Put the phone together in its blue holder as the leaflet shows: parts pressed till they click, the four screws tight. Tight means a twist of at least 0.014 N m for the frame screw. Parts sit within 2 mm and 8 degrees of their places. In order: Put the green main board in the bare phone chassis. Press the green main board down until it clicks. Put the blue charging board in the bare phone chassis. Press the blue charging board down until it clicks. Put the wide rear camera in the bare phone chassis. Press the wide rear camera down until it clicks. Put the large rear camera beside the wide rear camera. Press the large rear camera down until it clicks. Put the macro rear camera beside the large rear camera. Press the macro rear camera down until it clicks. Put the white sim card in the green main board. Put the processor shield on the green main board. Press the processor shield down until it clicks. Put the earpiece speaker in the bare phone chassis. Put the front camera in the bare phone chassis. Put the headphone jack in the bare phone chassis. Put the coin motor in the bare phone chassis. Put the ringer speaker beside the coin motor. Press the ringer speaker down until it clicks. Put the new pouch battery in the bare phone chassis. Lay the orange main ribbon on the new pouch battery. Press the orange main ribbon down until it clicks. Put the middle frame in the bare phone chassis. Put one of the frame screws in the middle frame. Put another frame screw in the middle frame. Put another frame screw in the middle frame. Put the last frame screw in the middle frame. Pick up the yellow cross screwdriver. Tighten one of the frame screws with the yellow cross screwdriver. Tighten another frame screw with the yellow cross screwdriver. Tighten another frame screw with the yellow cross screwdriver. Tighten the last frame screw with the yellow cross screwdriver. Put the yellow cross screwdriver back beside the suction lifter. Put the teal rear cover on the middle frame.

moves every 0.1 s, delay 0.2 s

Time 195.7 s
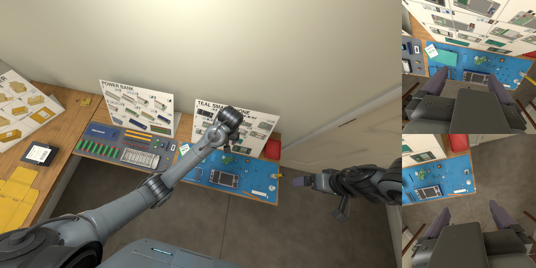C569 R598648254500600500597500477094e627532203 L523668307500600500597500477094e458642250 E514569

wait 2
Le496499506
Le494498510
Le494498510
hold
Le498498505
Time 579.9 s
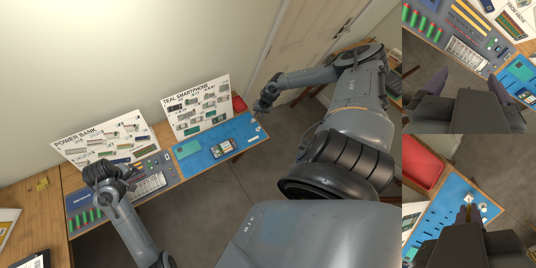C566 R589704371500600499597500476013e611574333 L421672267500600500561500579094e470643196 E448566

R501497500
hold
hold
hold
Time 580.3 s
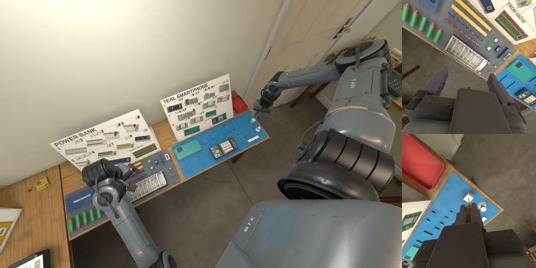C566 R589703370500600500597500477013e611572333 L421671267500600500561500579094e470643196 E448566

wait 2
R499503500
R499505501
R500505501
R500504501
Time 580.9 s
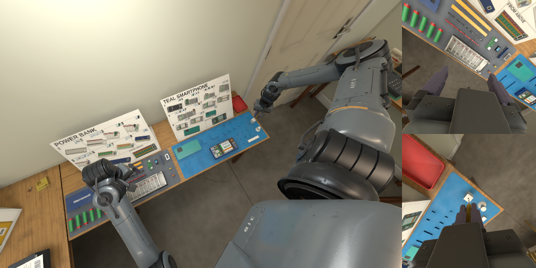C566 R589704370500600500597500476013e611573333 L421671267500600500561500579094e470643196 E448566

hold
hold
hold
R500507500
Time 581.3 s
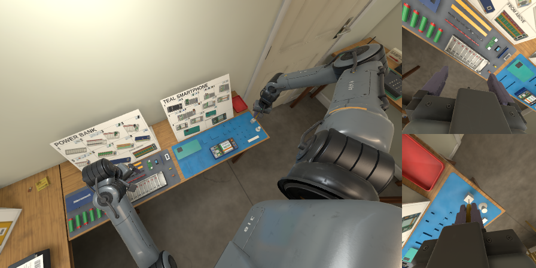C566 R589705371500600500597500477013e611575332 L421671267500600500561500579094e470643196 E448566

R500514500
R500516499
R500513499
R500507499
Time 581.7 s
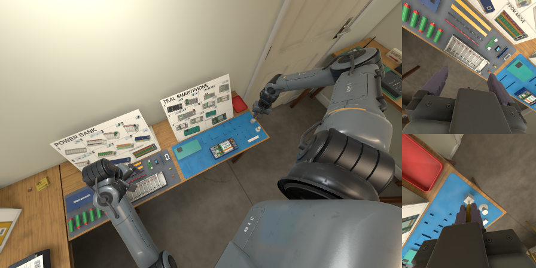C566 R589709371500600500597500477013e611580332 L421672267500600500561500579094e470643196 E448566

R500503499500500500515
R500501499
hold
hold
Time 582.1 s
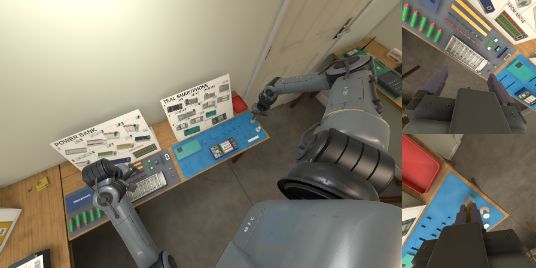C566 R589712371500600500597500476013e610582331 L421672267500600500561500579094e470643196 E448566

hold
hold
R500499501
R500493501
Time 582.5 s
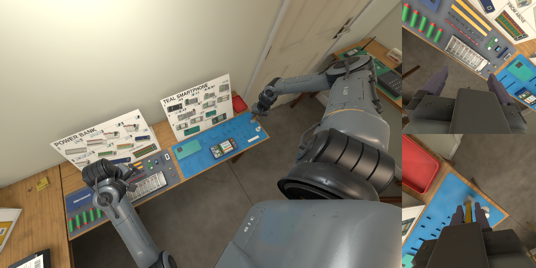C567 R589712370500600500597500476028e610582331 L421671267500600500561500579094e470643196 E448566

R500486501
R501478501
R500471499
R500468500
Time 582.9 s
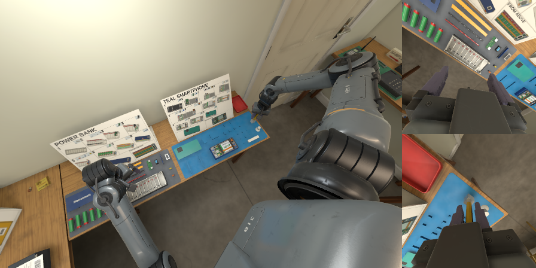C567 R588708371500600500597500476028e611575332 L421671267500600500561500579094e470643196 E448566

R500469501
R500476499
R500484499
R500492499
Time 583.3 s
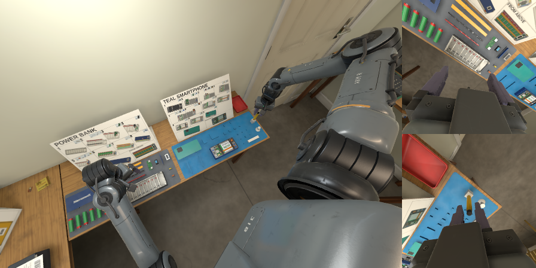C566 R588694371500600500597500476028e609561334 L421671267500600500561500579094e470643196 E448566

hold
R500500500
hold
R499499500500500500540
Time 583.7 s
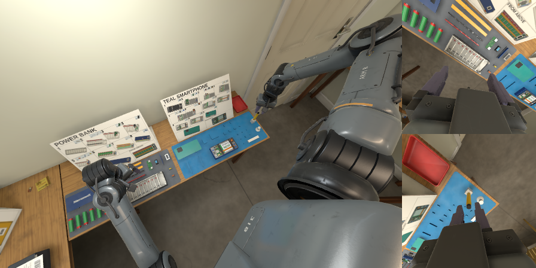C566 R589691371500600500597500476028e609558334 L421671267500600500561500579094e470643196 E448566

R496494498500497500540
R490490496500494500540
R478492491500487500540
R466498485500480500540
R460504481500476500535
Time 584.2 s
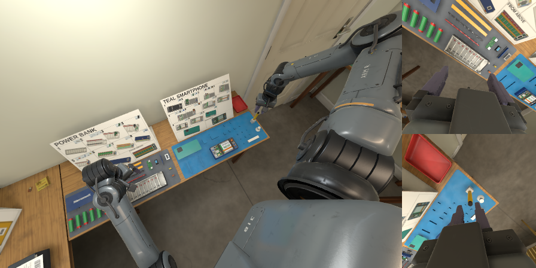C567 R585688369500600500599500483042e609556334 L421672267500600500561500579094e470643196 E448566

R458508480500475500500
R458509481500475500500
R458509481500475500500
R458509481500475500500
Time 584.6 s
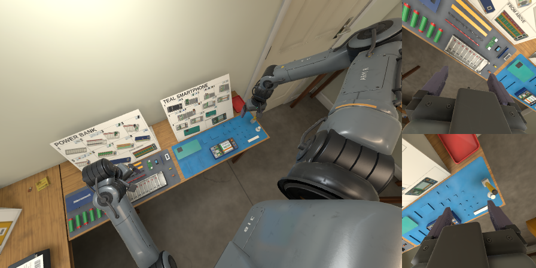C566 R566691360500600500597500524085e609566334 L421672267500600500561500579094e470643196 E448566

R458509481500475499500
R457509481500475499500e487546498
R457510481500475500500
R457509481500475500500
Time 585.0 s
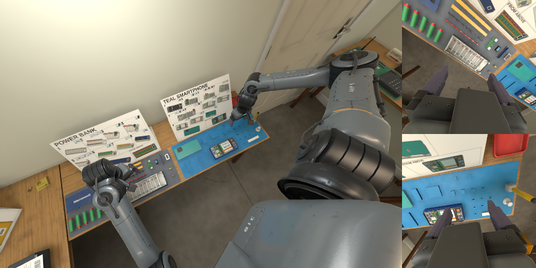C566 R549694353500600500583500555085e607586333 L421672267500600500561500579094e470643196 E448566

R458509480499475500500
R458510481500475500500
R458510481500475500500
R458509480500475500500e465523501
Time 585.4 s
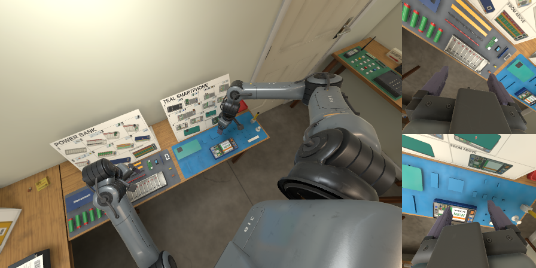C566 R528699343500600500552500586085e595603332 L421671267500600500561500579094e470643196 E448566

R458509481500475500500e462517503
R457509481500475500500e460513504
R458509481500475500500e459510503
R459509482500475500500
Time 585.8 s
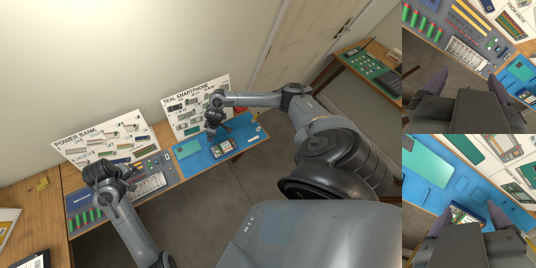C567 R512702335500600500520500598085e579612333 L421672267500600500561500579094e470643196 E448566

R460511482500476500500
R463513482500478500500
R465515483500479500500
R469518486500481500500
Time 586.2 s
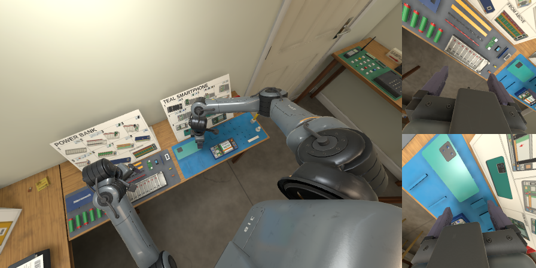C566 R494707327500600500482500598085e561617331 L421672267500600500561500579094e470643196 E448566

R474521488500485501500
R483521492500490501500
R492518496501495500500
R497510500501498500500
